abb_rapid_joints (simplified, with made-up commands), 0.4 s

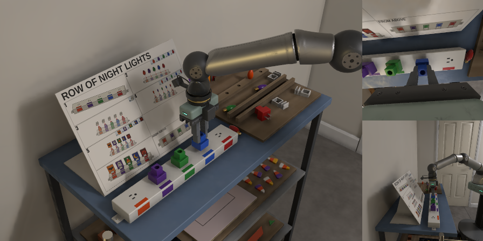R joints -9 62 0 45 2 76 35, 724 118 944, -6 2 -100, -44 -90 1, 21. Torso joints 538. Base. Camera 493 1015 1703, 24 -76 -61, -95 -30 0
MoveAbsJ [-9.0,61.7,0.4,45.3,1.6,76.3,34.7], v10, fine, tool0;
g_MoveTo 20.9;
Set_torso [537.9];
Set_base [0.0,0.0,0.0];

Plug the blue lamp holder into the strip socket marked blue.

MoveAbsJ [-9.0,63.1,0.4,45.5,1.6,74.8,34.6], v40, fine, tool0;
g_MoveTo 13.0;
